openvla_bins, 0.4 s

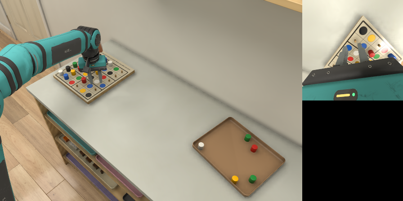R -247 -90 1192, 0 68 73, -99 12 -11, 30. Camera 886, 0 -69 -73

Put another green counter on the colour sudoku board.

191 162 96 127 130 131 69
